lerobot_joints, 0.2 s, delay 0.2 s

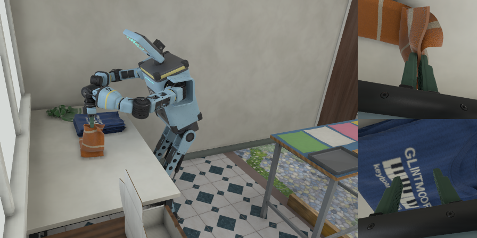R joints 83 52 -64 111 76 -99 -34, 453 -264 943, 0 0 -100, -100 1 0, 50. L joints 105 33 -76 79 83 -101 42, 577 214 1026, 1 0 -100, 4 100 0, 5. Torso joints 460. Base. Camera 806 1793 1769, -41 -82 -40, -90 43 6
{"right_j1.pos": 83.0, "right_j2.pos": 51.6, "right_j3.pos": -64.3, "right_j4.pos": 111.4, "right_j5.pos": 76.2, "right_j6.pos": -99.5, "right_j7.pos": -34.3, "right_grip.pos": 46, "left_j1.pos": 104.9, "left_j2.pos": 32.6, "left_j3.pos": -75.5, "left_j4.pos": 78.7, "left_j5.pos": 83.2, "left_j6.pos": -100.6, "left_j7.pos": 42.4, "left_grip.pos": 4, "t1.pos": 460.1, "forward.pos": 0.0, "left.pos": 0.0, "turn_left.pos": 0.0}

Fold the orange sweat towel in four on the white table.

{"right_j1.pos": 83.1, "right_j2.pos": 51.7, "right_j3.pos": -64.3, "right_j4.pos": 111.4, "right_j5.pos": 76.2, "right_j6.pos": -99.5, "right_j7.pos": -34.3, "right_grip.pos": 46, "left_j1.pos": 102.8, "left_j2.pos": 37.3, "left_j3.pos": -75.0, "left_j4.pos": 79.1, "left_j5.pos": 82.2, "left_j6.pos": -99.2, "left_j7.pos": 37.9, "left_grip.pos": 0, "t1.pos": 460.1, "forward.pos": 0.0, "left.pos": 0.0, "turn_left.pos": 0.0}
